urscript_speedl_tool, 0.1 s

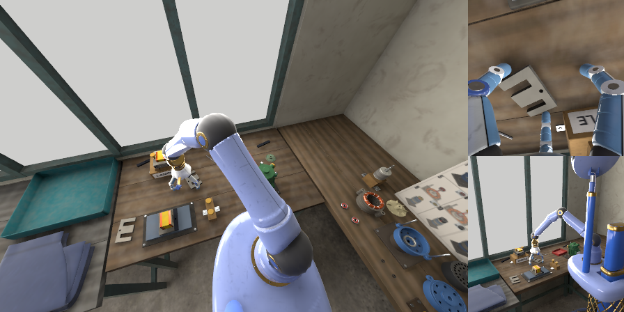R -249 738 402, -1 100 0, -91 -1 43, 121, tips 0 -69 146, 58 34 146, -59 34 147. Base. Camera 755, 0 79 61, 100 0 0

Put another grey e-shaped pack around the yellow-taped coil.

speedl(in_tool([0.000, 0.000, 0.000, 0.00, 0.00, 0.00]), a=5)
rq_move(76)
set_thumb([0.000, 0.014, 0.000])
set_index([-0.025, -0.014, 0.000])
set_middle([0.019, -0.011, 0.000])
set_base([0.000, 0.000, 0.00])
